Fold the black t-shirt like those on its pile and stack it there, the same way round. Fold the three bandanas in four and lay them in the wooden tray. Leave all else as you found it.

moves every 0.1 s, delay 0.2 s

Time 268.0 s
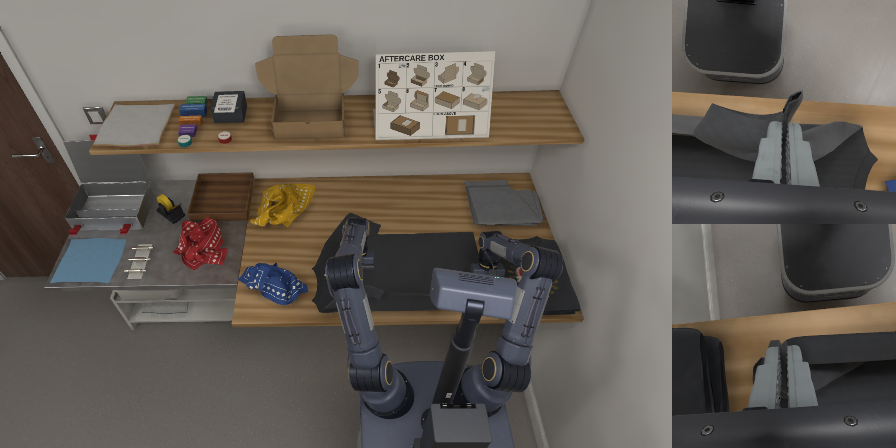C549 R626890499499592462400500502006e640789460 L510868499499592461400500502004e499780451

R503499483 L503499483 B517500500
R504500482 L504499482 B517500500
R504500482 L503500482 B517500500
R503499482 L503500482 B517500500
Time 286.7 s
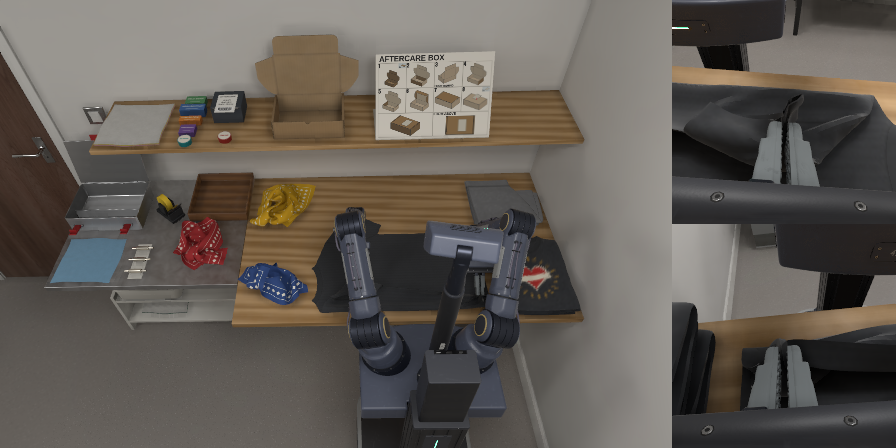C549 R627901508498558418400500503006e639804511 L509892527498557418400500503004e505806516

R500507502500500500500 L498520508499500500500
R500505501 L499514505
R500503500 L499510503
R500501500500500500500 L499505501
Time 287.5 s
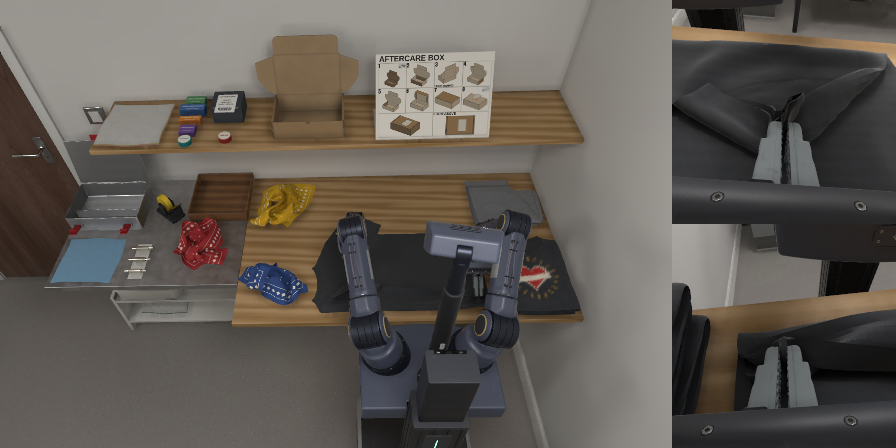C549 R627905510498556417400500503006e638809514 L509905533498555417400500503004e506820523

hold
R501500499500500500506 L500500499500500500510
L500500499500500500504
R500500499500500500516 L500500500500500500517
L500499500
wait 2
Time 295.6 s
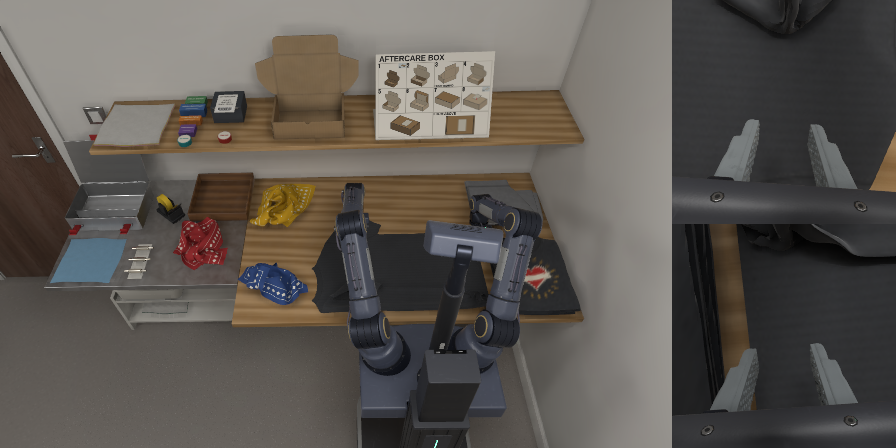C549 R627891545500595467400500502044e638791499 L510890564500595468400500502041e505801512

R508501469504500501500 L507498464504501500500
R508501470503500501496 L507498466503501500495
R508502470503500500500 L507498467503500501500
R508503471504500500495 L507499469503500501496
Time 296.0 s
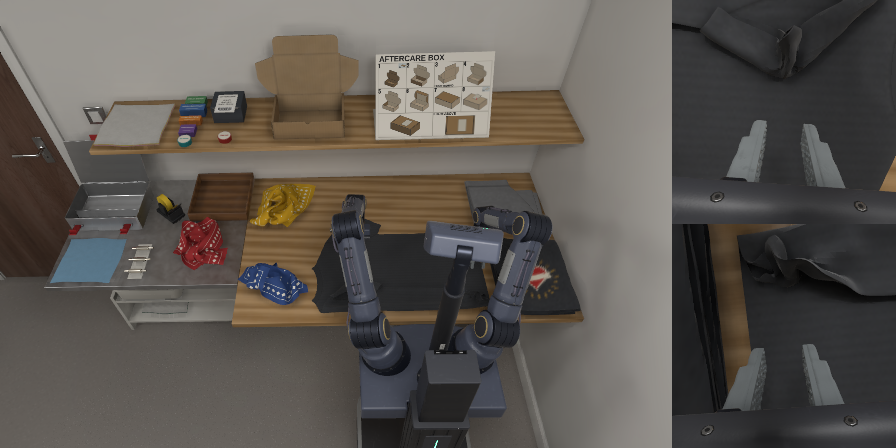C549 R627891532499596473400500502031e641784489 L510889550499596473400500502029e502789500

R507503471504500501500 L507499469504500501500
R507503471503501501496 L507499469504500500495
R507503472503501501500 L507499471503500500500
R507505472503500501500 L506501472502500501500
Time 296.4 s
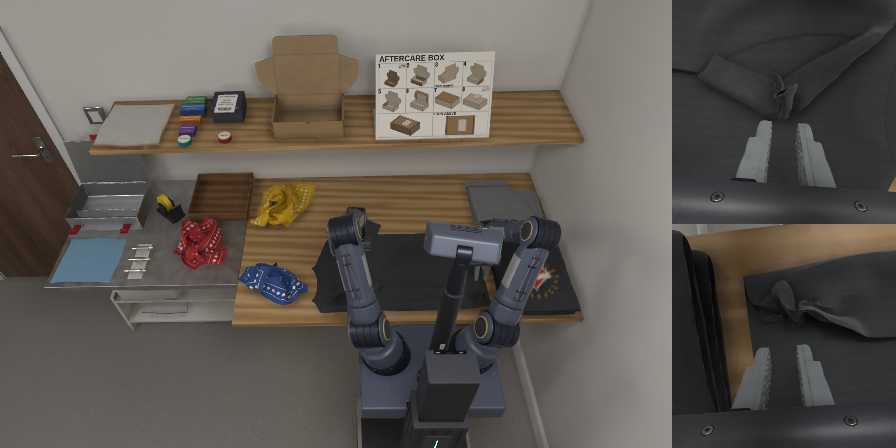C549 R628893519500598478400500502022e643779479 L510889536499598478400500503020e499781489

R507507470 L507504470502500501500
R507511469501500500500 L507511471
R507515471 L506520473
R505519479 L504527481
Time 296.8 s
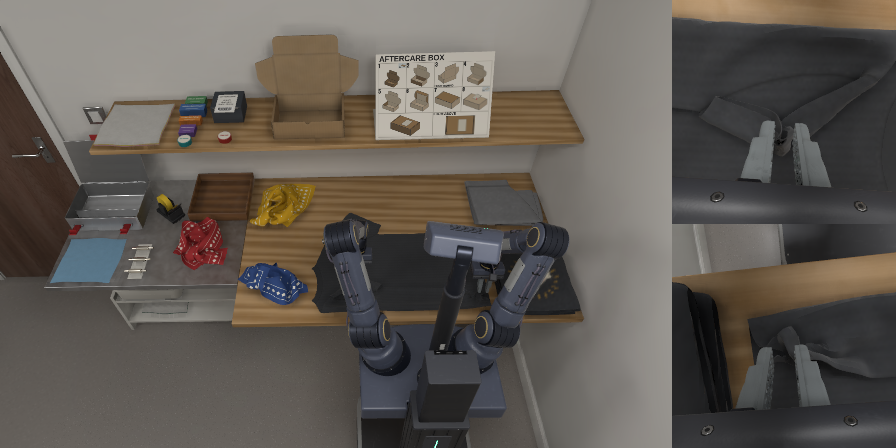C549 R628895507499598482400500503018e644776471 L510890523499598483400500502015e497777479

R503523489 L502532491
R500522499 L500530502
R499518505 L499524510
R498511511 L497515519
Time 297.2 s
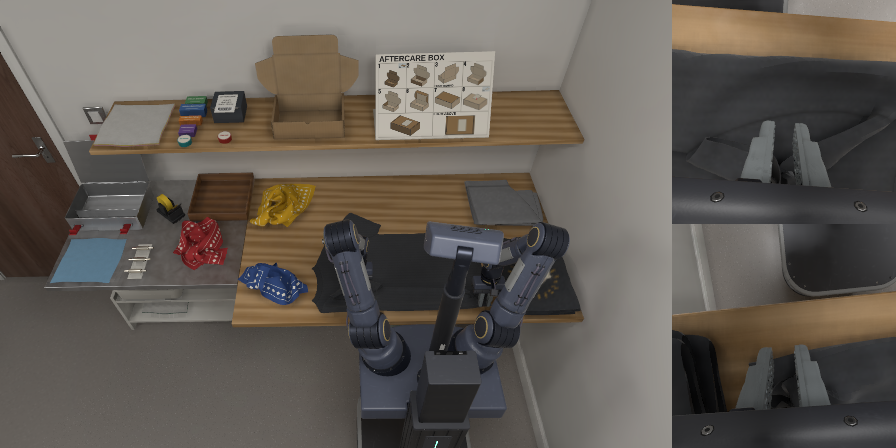C549 R628903498499598483400500503018e644777473 L510901515499598483400500503015e497779483

R498505518 L495507528
R497501523500500500497 L494502534
R496500524e501507512 L493500535500500500497
R496500524 L492499534500500500508
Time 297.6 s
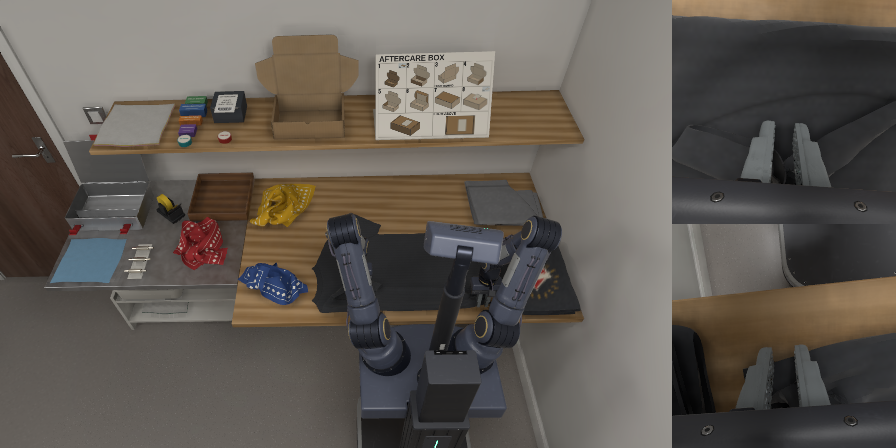C549 R628909501499598482400500503018e643780482 L511908521499598482400500502015e499784493

R496500524 L492499533
R495499524 L492499534
R496499525 L492500533
R496500526 L491500533
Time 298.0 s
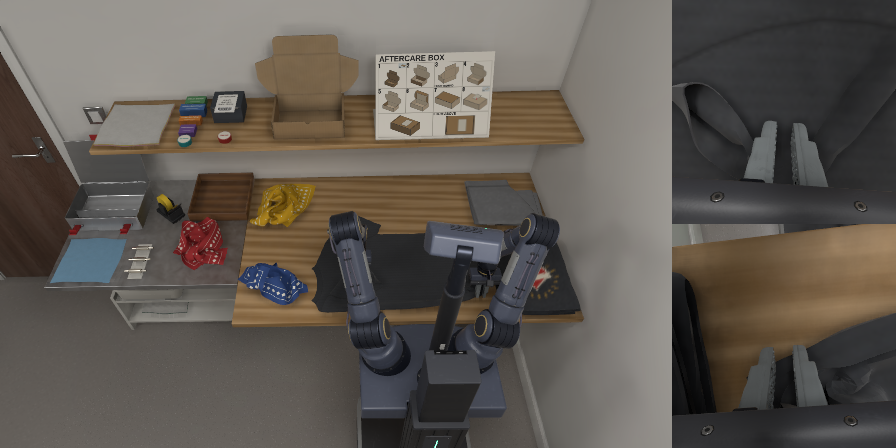C549 R629909513499598482400500503015e644783487 L511908539499598482400500502012e500790501

R495500525 L492500530
R495499525501500500500 L493499528501500500500
R495498525502500500500 L494498526502500500500
R494495525503500500500 L494494523503500500500
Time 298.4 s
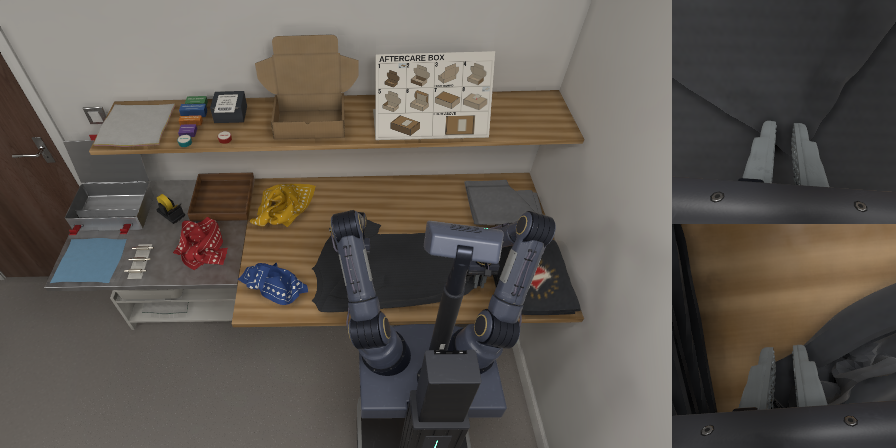C549 R629909525499598482400500503015e644787492 L510909553499598482400500503013e502796508

R493488525504500501500 L494488521504500501500
R493483524505500501500 L495483518505500501500
R494481521504500501500 L497481515505500501500
R495483516503500501500 L497483510
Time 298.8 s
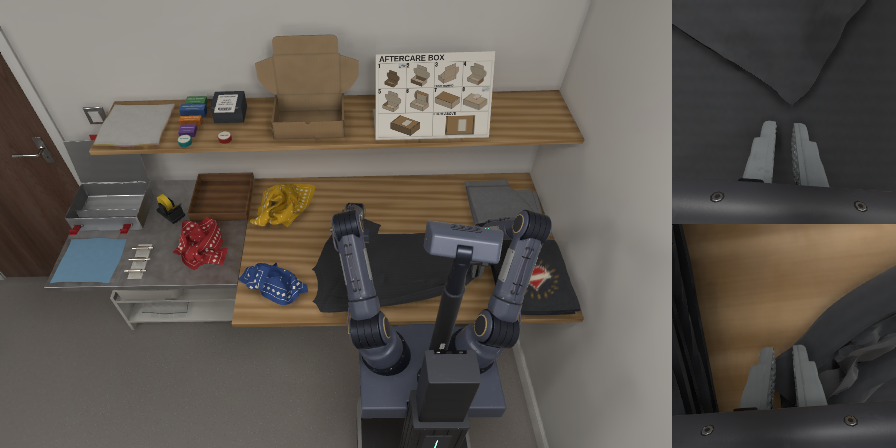C549 R629907536500599486400500503015e643789495 L510906564500599485400500503013e502800511

R496488511503500500500 L498488506502500501500
R497492506502500500500 L499492504
L500497501501500500500
R501499500
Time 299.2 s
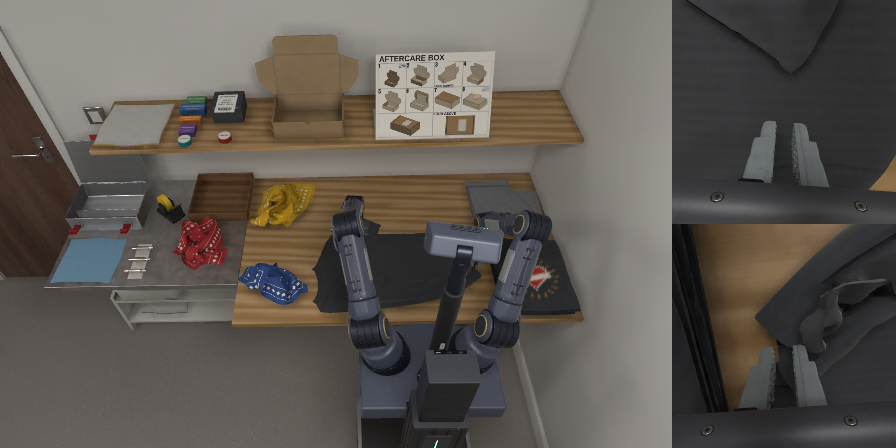C549 R629900544500600491400500503015e642787494 L509900569500600490400500503013e502798509

hold
hold
hold
R500497498500497500503
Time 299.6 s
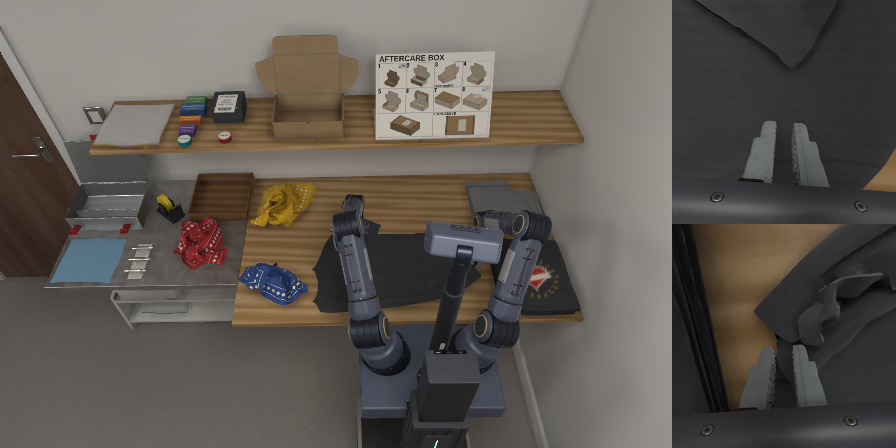C549 R629899545500600491400500503015e642787494 L510899570500600491400500503013e502798509

R499494498501495500500 L500499499
R499491498501491500500
R498489497501488500506
R498489497501485500500
R498490497501483501503
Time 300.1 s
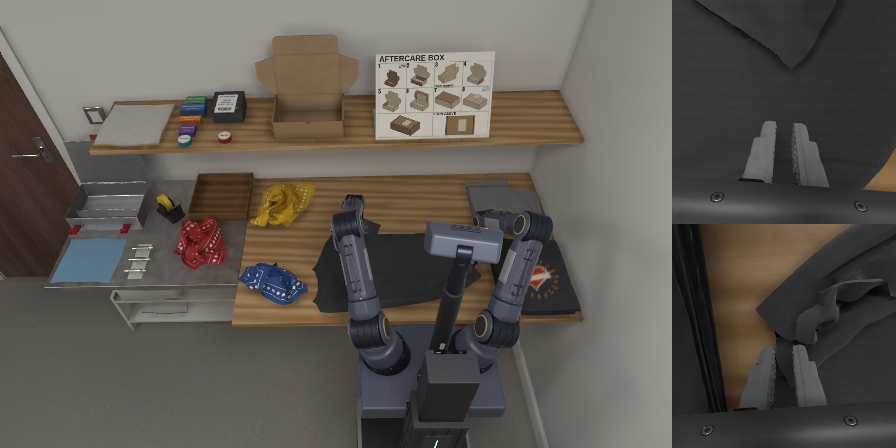C549 R628897544501600492400500495017e642786492 L510899570500600491400500503013e502798509

R498494496501481501500
R498498496501481501500
R498499497501482501500
R498500497500482501506
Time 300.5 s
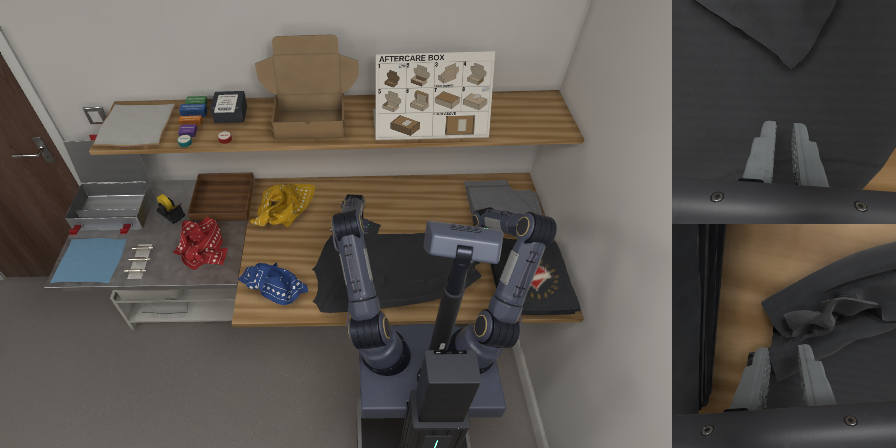C549 R627894543502600494404500471024e643785489 L510899570500600491400500502013e502798509

R498500497500481501500
R498500496501481501500
R498499497501482501500
R498499497501482501505
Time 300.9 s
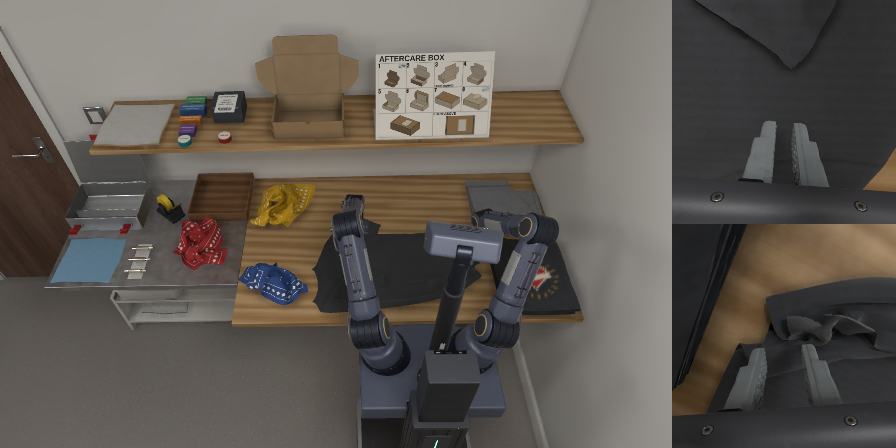C549 R626894543502600495416499445030e645785489 L510899570500600491400500502013e502798509

R498500497500482501500
R498500496500481501503
R498500497501481501500
R498500497501482501503
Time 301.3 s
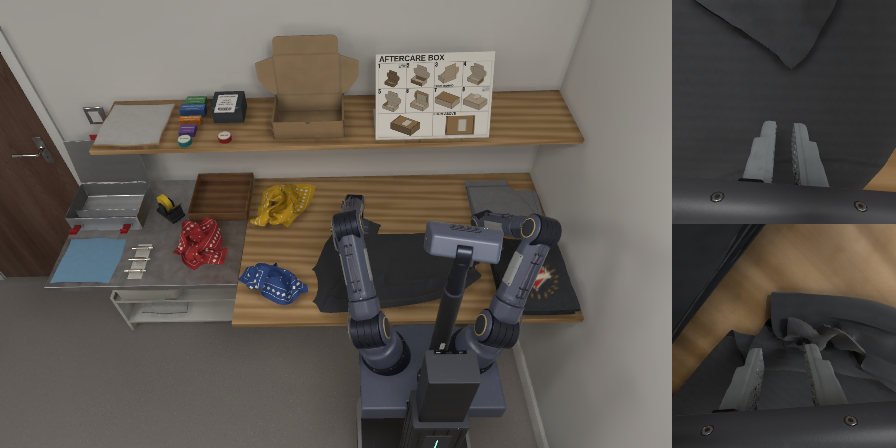C549 R625894542502600497434499425035e646785488 L510899570500600491400500503013e502798509

R498500497501482501500
R498500497501481501503
R498500497501481501500
R499501498500482501500
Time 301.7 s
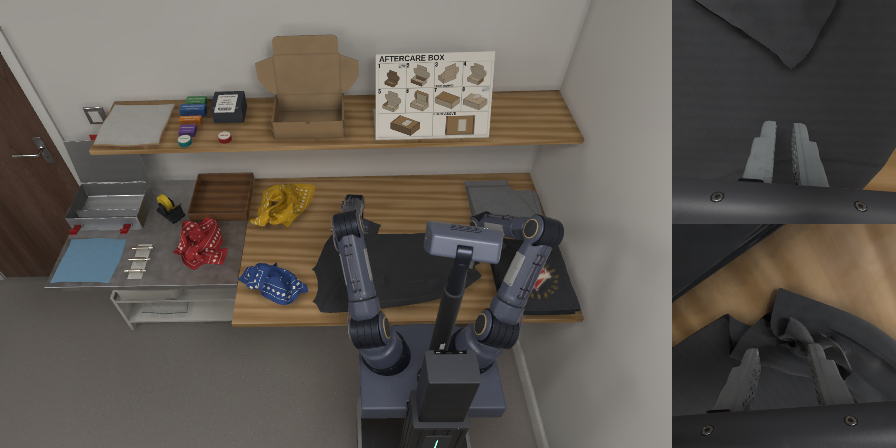C549 R624894541501600499457499410041e648785487 L510899570500600491400500503013e502798509

R499503498500483501500
R498506498500485501500
R498514497500488500500
R499522497500492500503
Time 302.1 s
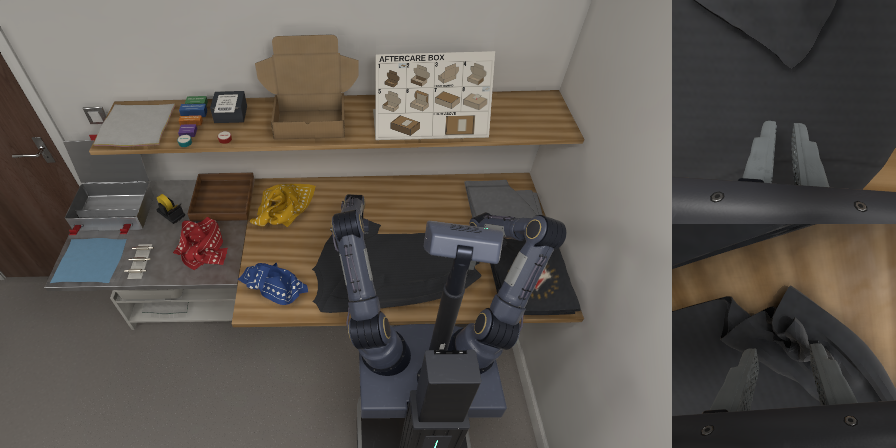C549 R623895541500600500483500401044e650786487 L510899570500600491400500503013e502798509

R499520498501495500500
R500514499
R500507499500499500500
hold
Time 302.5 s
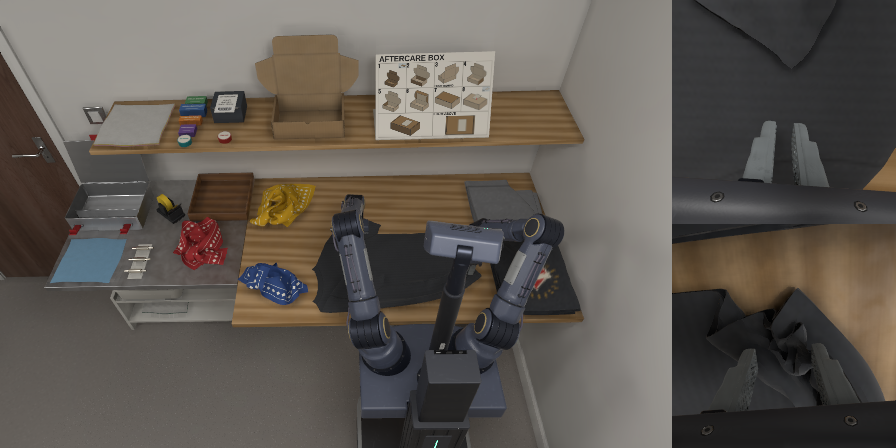C549 R622902540500600500497500400047e650789491 L510899570500600491400500503013e502798509

R500499499500500500497
R500499499501500500509
hold
R500499499500500500500
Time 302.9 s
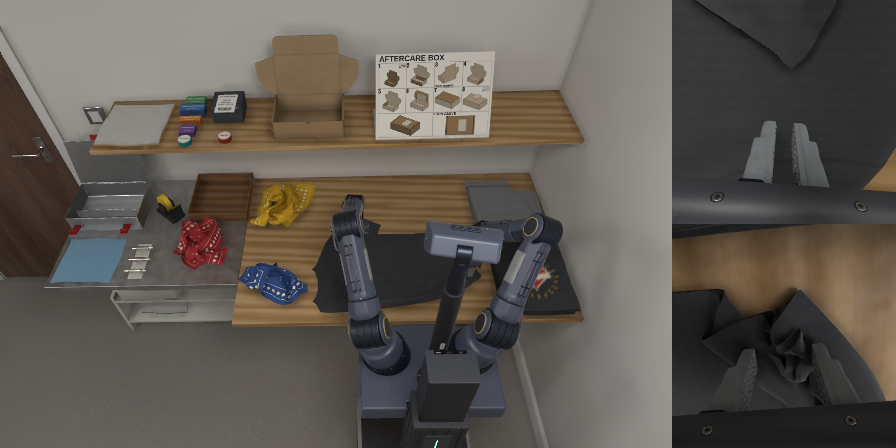C549 R622904540500600500498500400047e650790492 L510899570500600491400500503013e502798509

hold
hold
hold
R501501498500500500490
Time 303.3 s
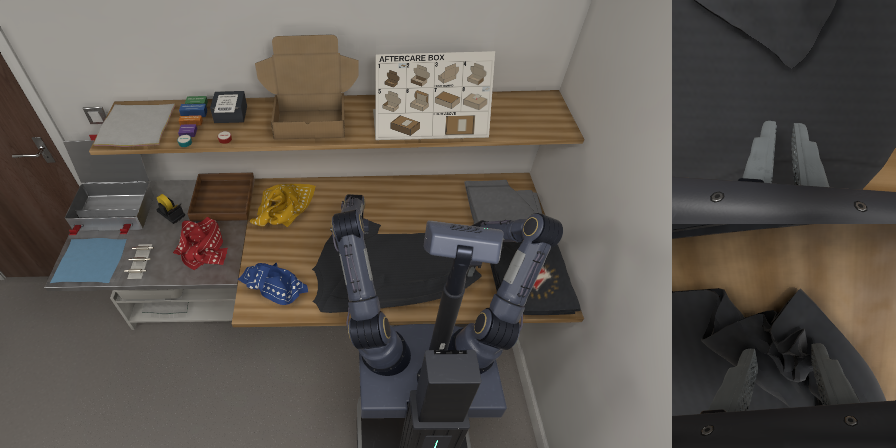C549 R622904540500600500498500400046e650790492 L510899570500600491400500502013e502798509

R501502496500500500490
R501502496500500500490
R500501497
R500501498
R500500498500500500490
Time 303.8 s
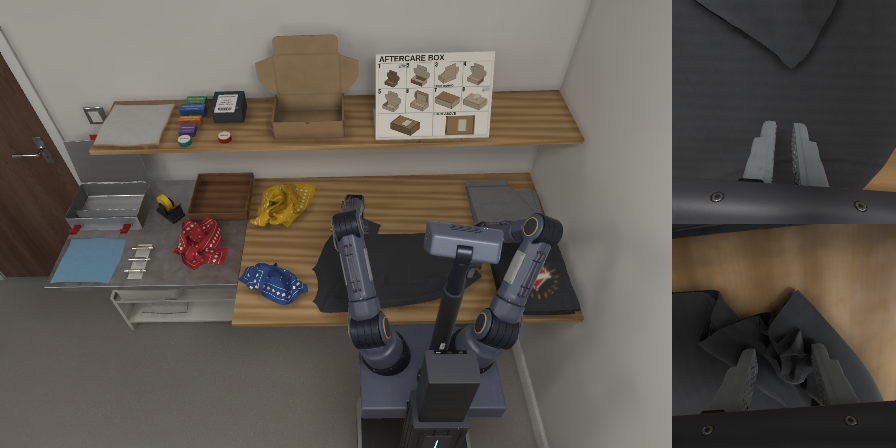C549 R622905539500600500498500400046e650790492 L510899570500600491400500503013e502798509

R500500499500500500490
R500499499500500500490
R500499499500500500490
R500499499501500500490
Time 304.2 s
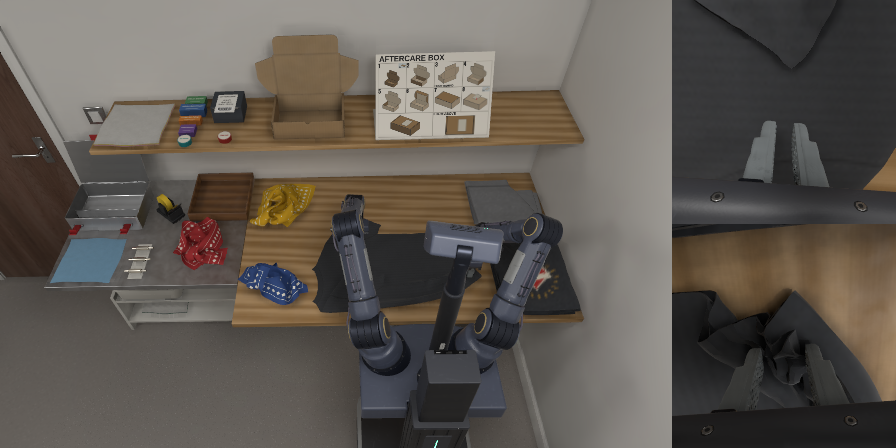C549 R622906539500600500498500400033e650790492 L510899570500600491400500503013e502798509

R500500499501500500490
R500500499500500500490
hold
hold
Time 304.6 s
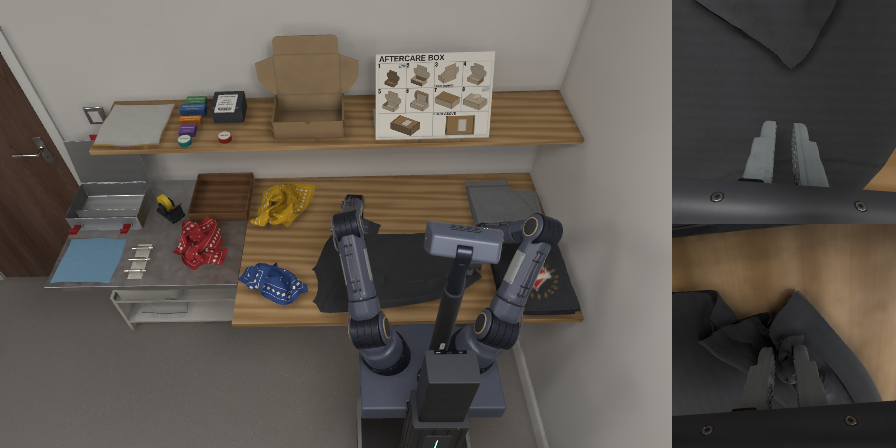C549 R622906539500600500498500400016e650790492 L510899570500600491400500503013e502798509

hold
R501499499500500500497
hold
R500499500500500500504
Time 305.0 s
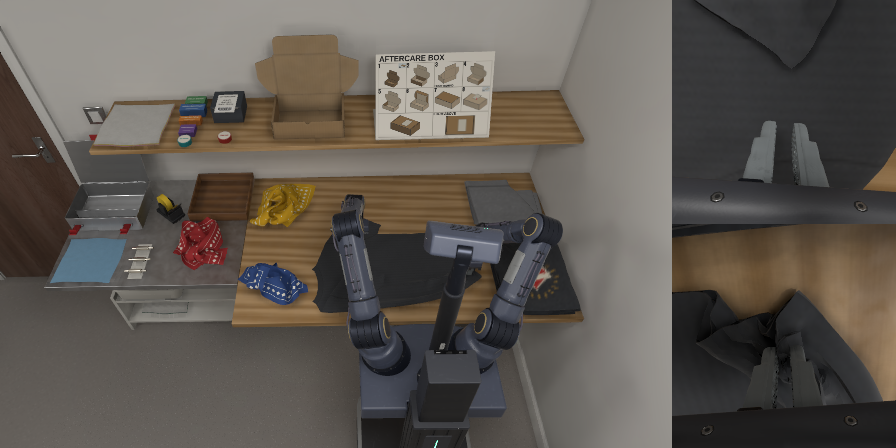C549 R622906539500600500498500400010e650790492 L510899570500600491400500503013e502798509

R500499500500500500495
hold
hold
R500500499
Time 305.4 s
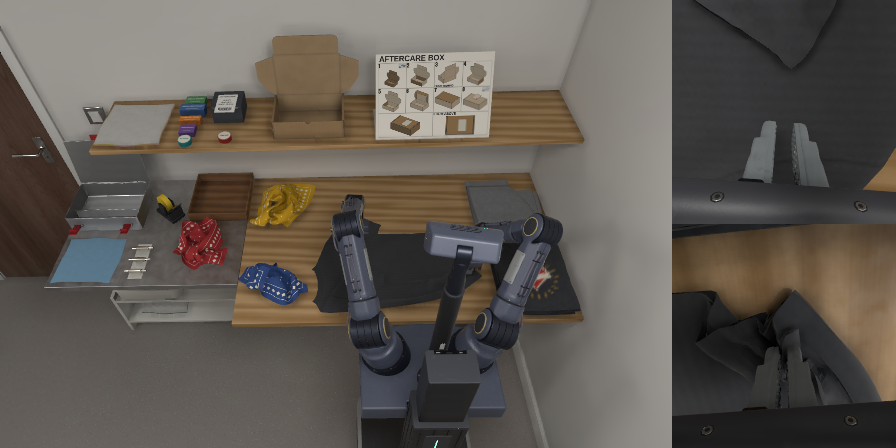C549 R622906539500600500498500400005e650790492 L510899570500600491400500503013e502798509

hold
hold
R500499499
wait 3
R500496498
R501492497
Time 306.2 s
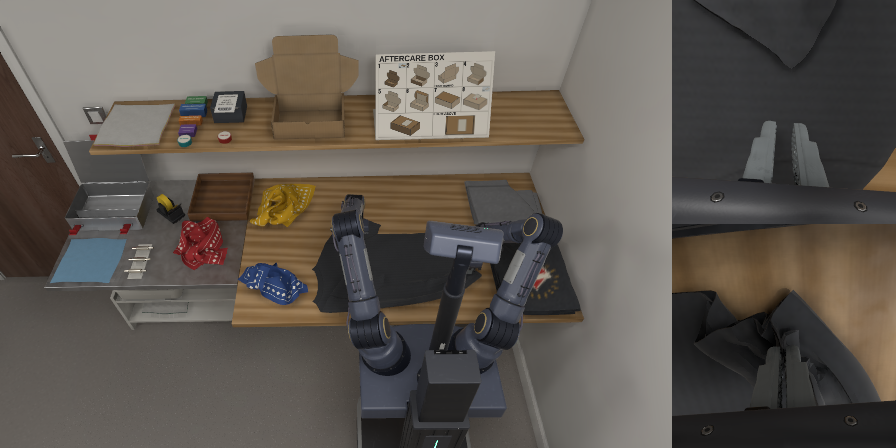C549 R622906539500600500498500400003e650790492 L510899570500600491400500503013e502798509

R502487495
R503483493
R504480489
R504480487
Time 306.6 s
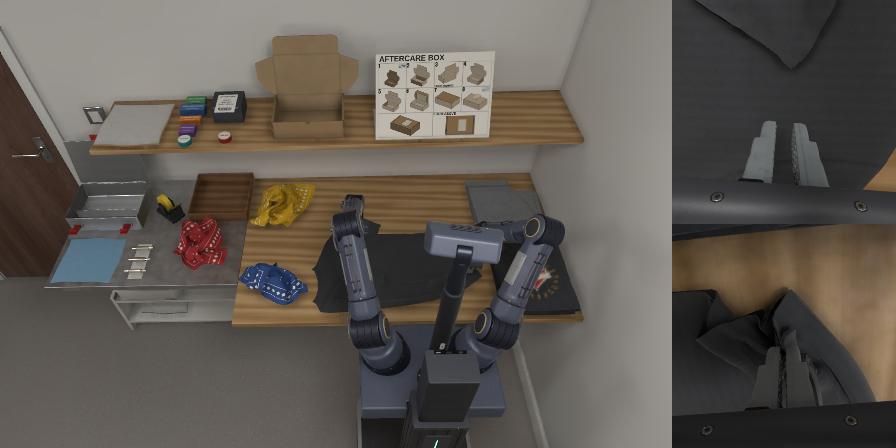C549 R623902538500600500498500400003e650788490 L510899570500600491400500503013e502798509

R505482485
R506485483
R508487482
R508489480
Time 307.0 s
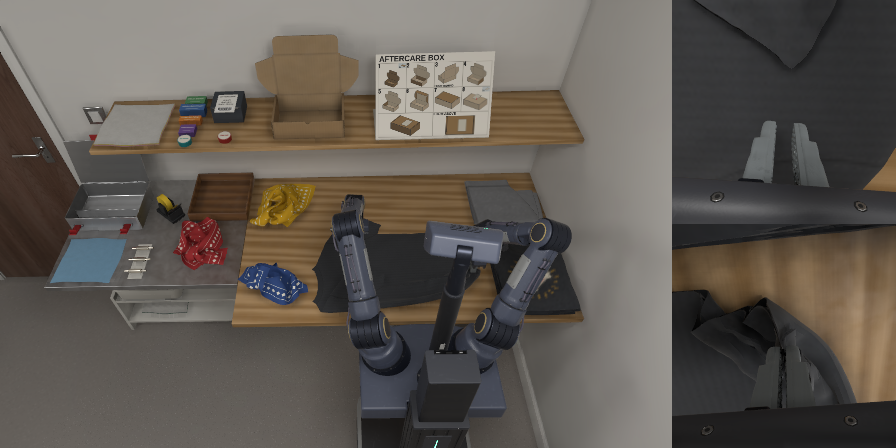C549 R623894532500600500498500400003e651783481 L510899570500600491400500503013e502798509

R508491479
R507494481
R505496486
R504498490
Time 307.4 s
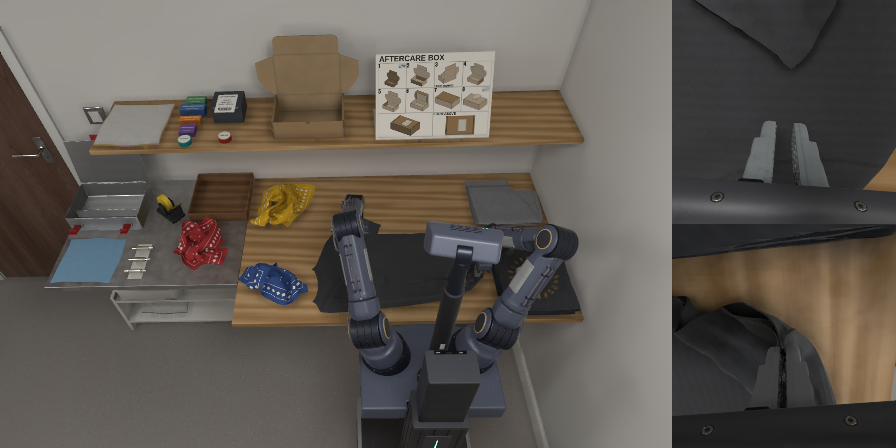C549 R625890523500600500498500400003e651779472 L510899570500600491400500503013e502798509

hold
hold
hold
hold
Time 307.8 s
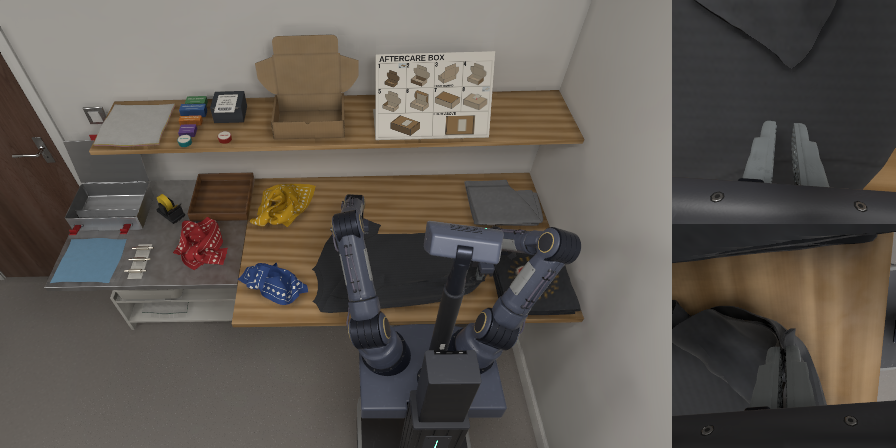C549 R626889520500600500498500400003e651777468 L510899570500600491400500502013e502798509

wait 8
R502500496498500500500
R504501492496500500500
R506503489494500499500
R508504485491500498500
R509506481488500498500
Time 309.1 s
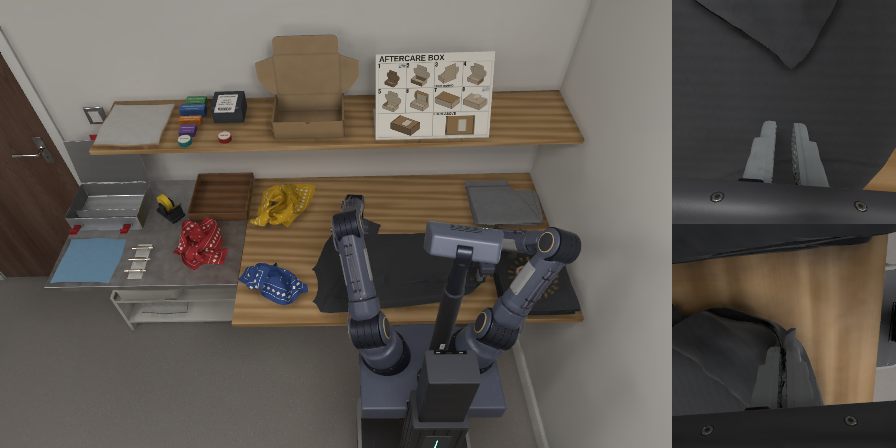C549 R626889518499600497498497400003e651778468 L510899570500600491400500503013e502798509

R510508478487500497500
R511509478487500497500
R510509477487500497500
R510510477487500498500
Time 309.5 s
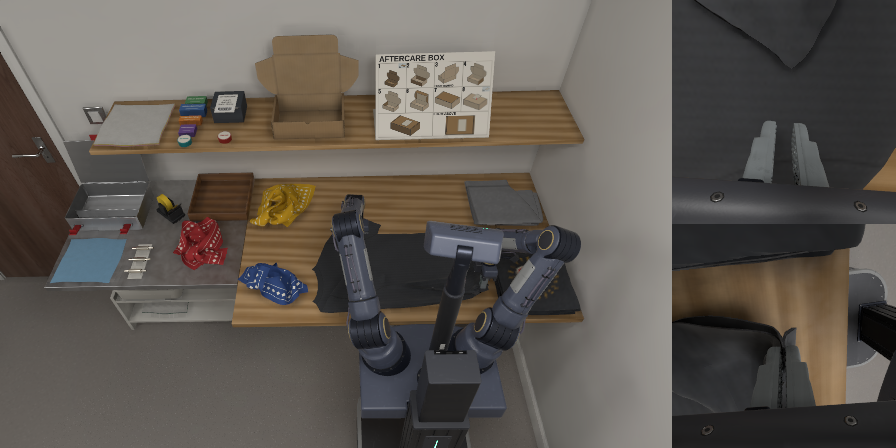C549 R628892510499598481498481402003e652779471 L510899570500600491400500503013e502798509

R509511478488500498500
R508511480489500498500
R506509483491500498500
R505507487493500498500
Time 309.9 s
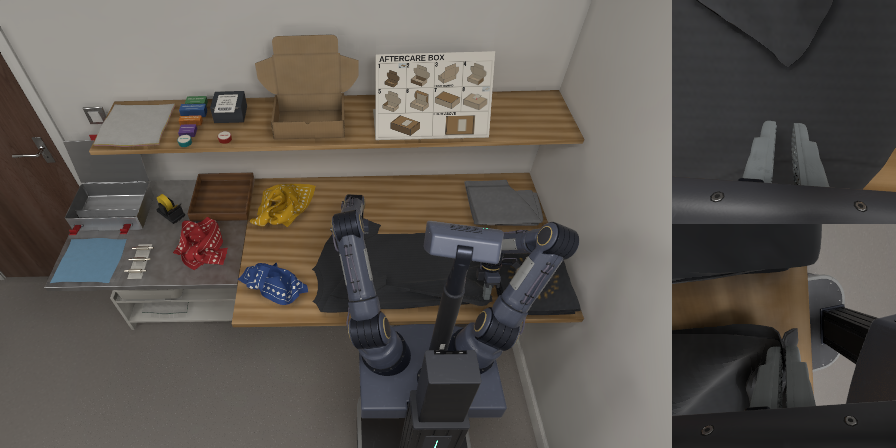C549 R630897500499593463498463407003e654783477 L510899570500600491400500503013e502798509

R503504491496500499500e503507507
hold
hold
hold
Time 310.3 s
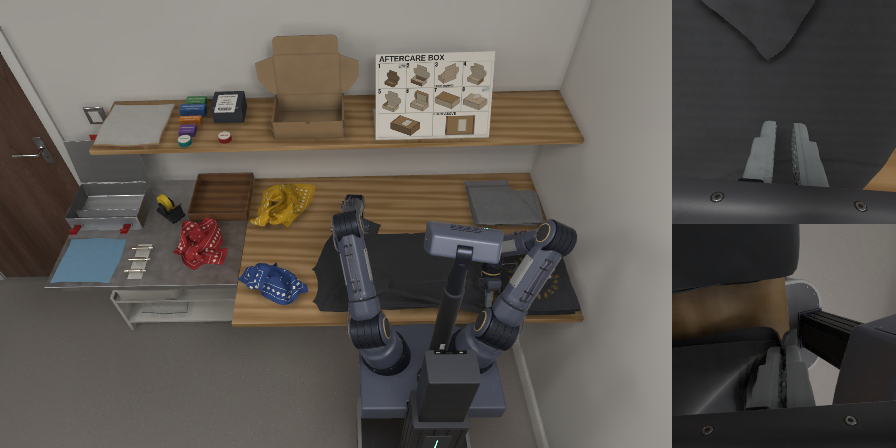C549 R631900495499589454498453412003e656786481 L510899570500600491400500502013e502798509

hold
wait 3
R500501500501500500500
R499502501504500500500
R499503501507500501500
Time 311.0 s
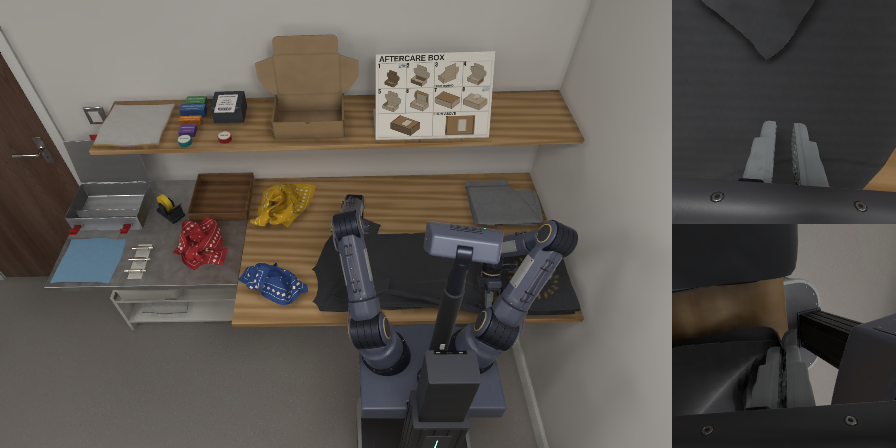C549 R631900495499589454498454411003e656786481 L510899570500600491400500503013e502798509

R499505501510500502500
R498507502513500502500
R498509502514500502500
R498510502515500503500
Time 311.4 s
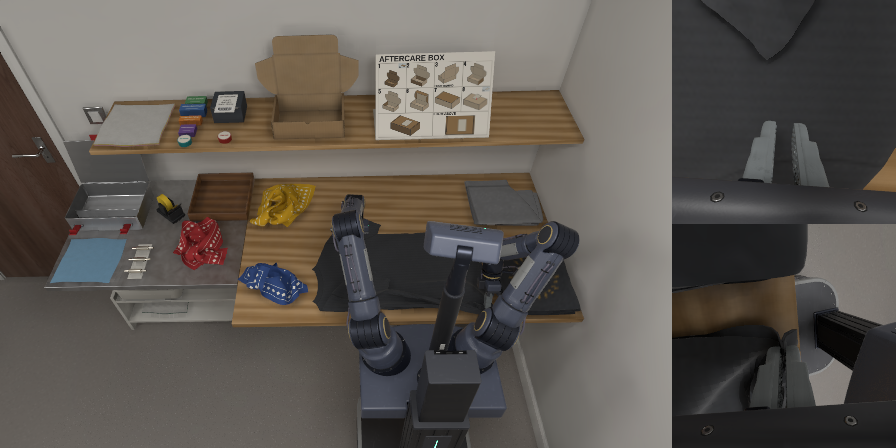C549 R631902496499594465497465407003e656784478 L510899570500600491400500503013e502798509

R498509500515500503519
R498505498
R500501497503500501537
hold
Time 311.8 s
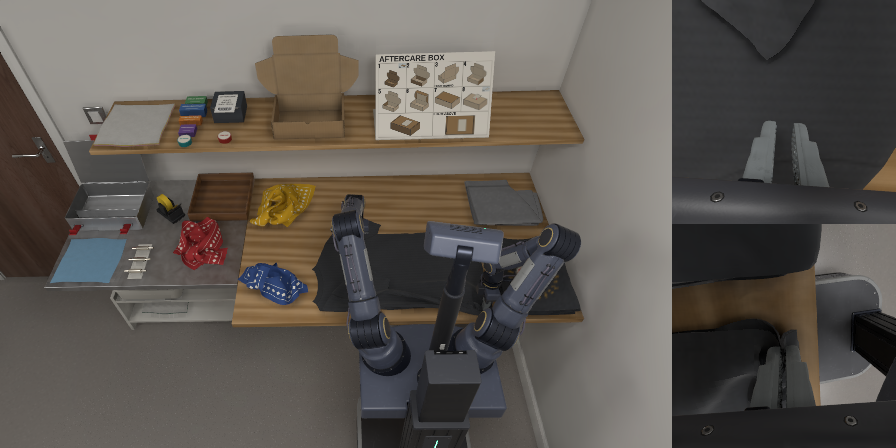C549 R630906496500599484497484401003e654781474 L510899570500600491400500503013e502798509

R501498498
R500492499499500500500
R501485500498500499500
R501481500
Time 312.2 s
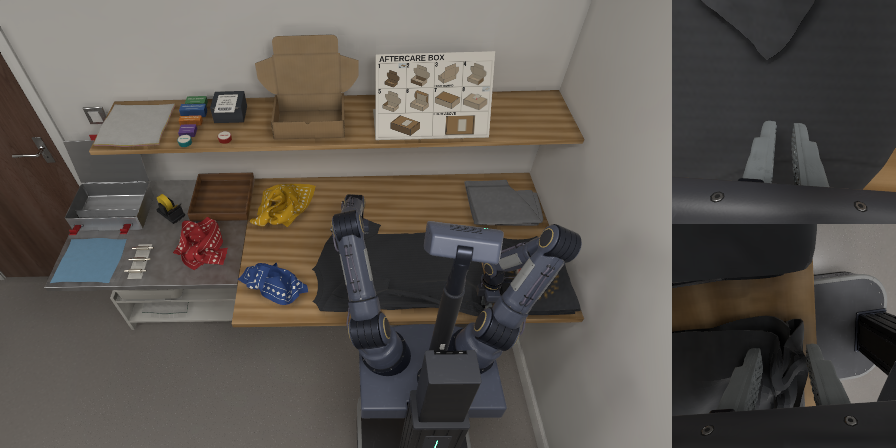C549 R630906496500599485497485401040e654781472 L510899570500600491400500503013e502798509

R501480500499499500500
R501483501499500500500
R501488501499500500500
R500493500499500500500
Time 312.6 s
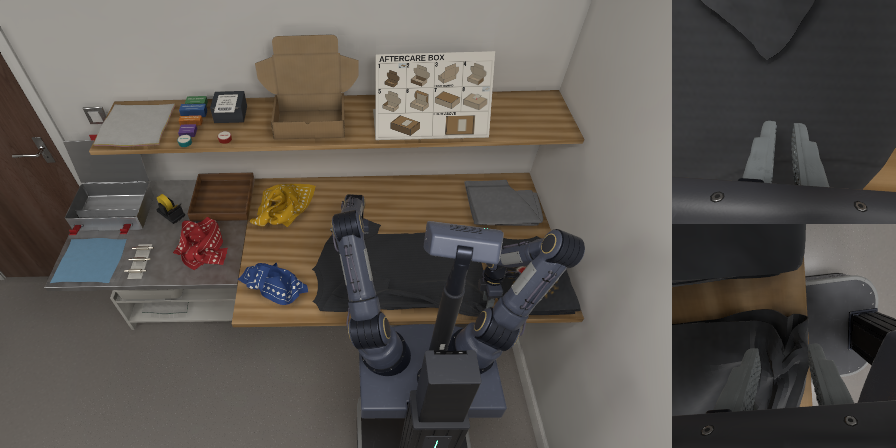C549 R631898496500599483498483401040e653778466 L510899570500600491400500503013e502798509

hold
hold
hold
R502501497502500500500
R503502494503500501495
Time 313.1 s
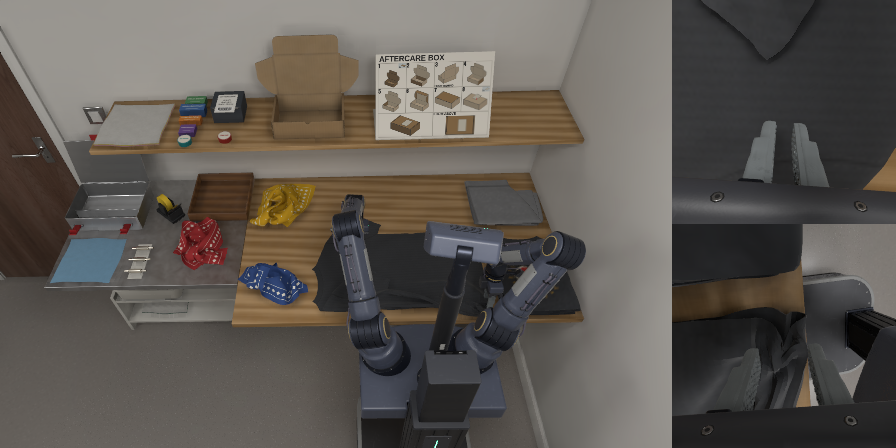C549 R631896497500598482498482402040e652777463 L510899570500600491400500503013e502798509

R505504490505500501500
R508507488507500501490
R508510488509500501500
R507512489510500502500
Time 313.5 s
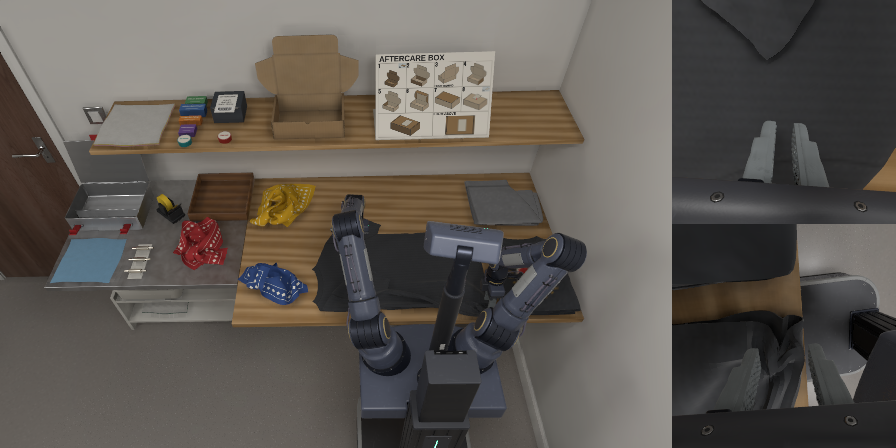C549 R632897494500599486498486401038e652776460 L510899570500600491400500503013e502798509

R504514492507500502500
R501515496504500501500
R500515498
R500514498
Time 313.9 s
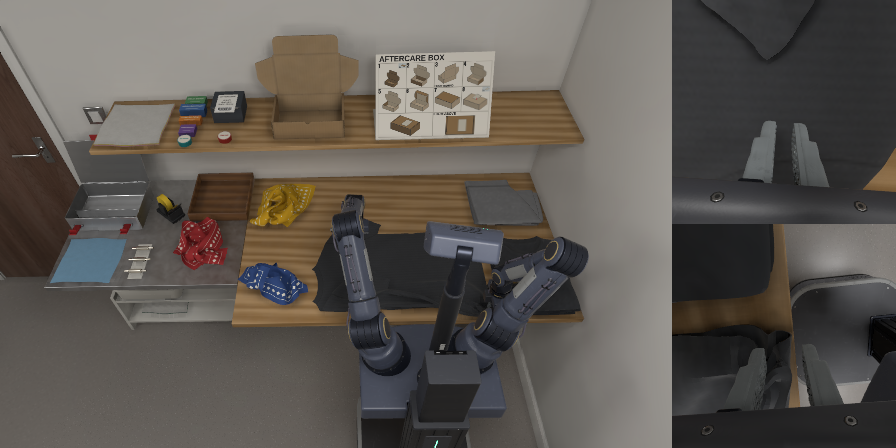C549 R633902490500600499498499400030e652775457 L510899570500600491400500503013e502798509

R500512499
R500508499
hold
hold
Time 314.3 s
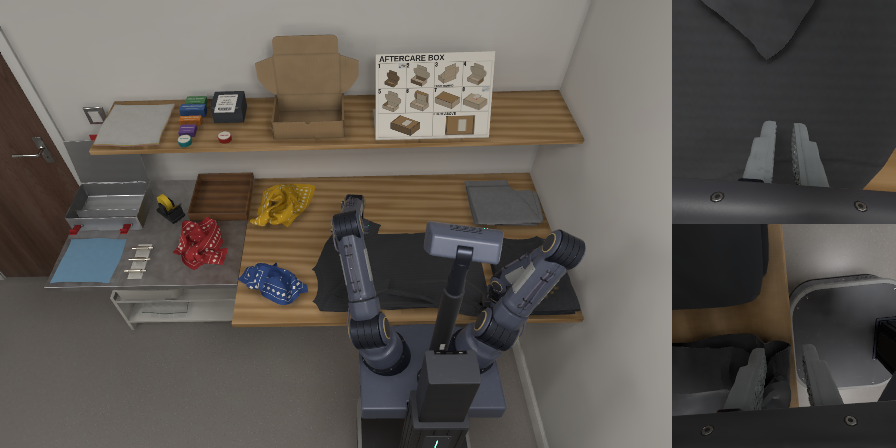C549 R633909489500600500498500400030e653778466 L510899570500600491400500503013e502798509

hold
hold
R500500500
R500501500
hold
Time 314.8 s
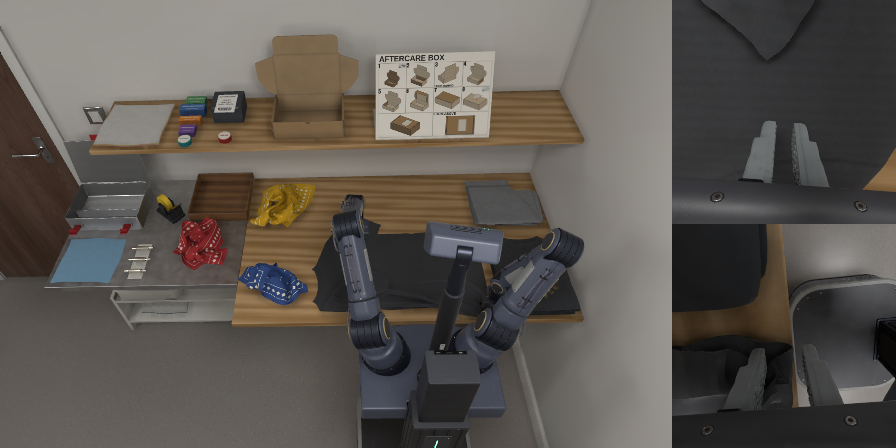C549 R633910489500600500498500400030e653779467 L510899570500600491400500503013e502798509

R500501499
hold
R500501499
R500501499
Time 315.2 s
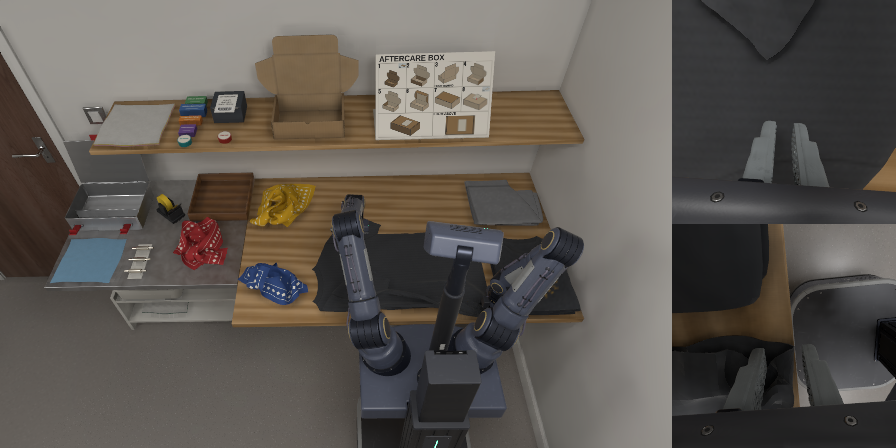C549 R633910489500600500498500400030e654779468 L510899570500600491400500503013e502798509

hold
hold
R500499499500500500492
hold
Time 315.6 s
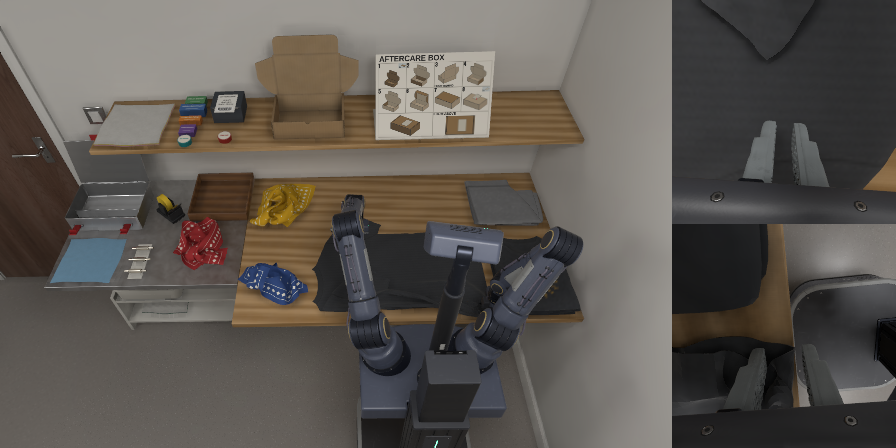C549 R633911489500600500498500400030e654779469 L510899570500600491400500503013e502798509

hold
hold
R500500499
hold
